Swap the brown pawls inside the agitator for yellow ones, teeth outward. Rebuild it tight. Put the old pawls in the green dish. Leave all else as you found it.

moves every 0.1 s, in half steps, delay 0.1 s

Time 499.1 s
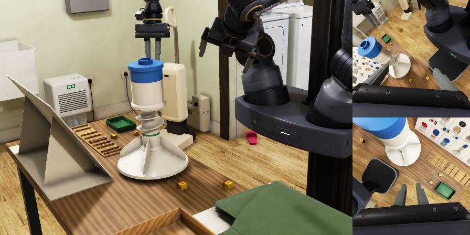C519 R472581607497598483403501523010e544492636 L523563518481564574593537492110e604496495

R461586512483452503500 L435564535553458496500
R465586484480450503500 L434558538553458496500
R464590461479448501500 L433556543553458496500
R467590438478446499500 L434552549553458496500
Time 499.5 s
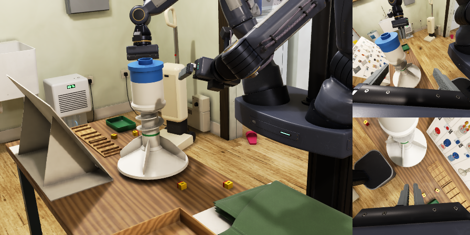C519 R464600605505595469401501487010e525498630 L509576526459533585590527533110e591505487

R469592425476446496500 L436548553553458496500
R473590421477448493500 L441542552553458496500
R478588425480452491500 L444536550549460496500e433576471
R491586435487466494500 L447526551531474497500
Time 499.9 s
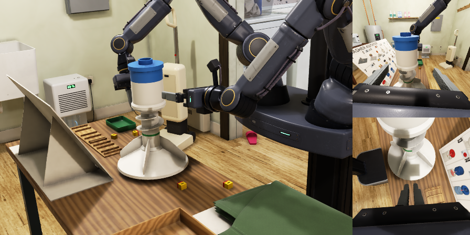C519 R457620589524588460413501451010e501516625 L495586537435504576576504565110e577520478

R504584449492480498500 L449514554512490500500
R516574460 L453504557503498501500
R519560470 L455500553
R513534483 L459498548
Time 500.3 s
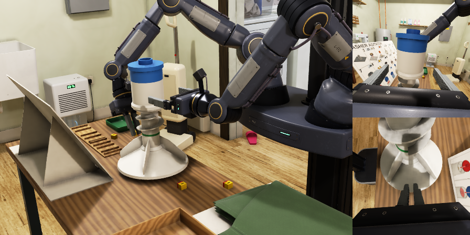C519 R459637580529587459418500443010e492528622 L483588548431500573573500569110e566526482

R506510494 L466496540
L483496522
L497498507
hold
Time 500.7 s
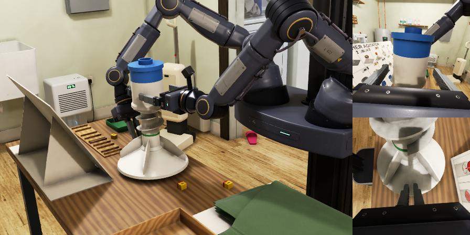C519 R460638579528587459418500443010e492528621 L479588554431500573573500569110e563528485

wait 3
L504496500
R504496500 L506496499
hold
hold
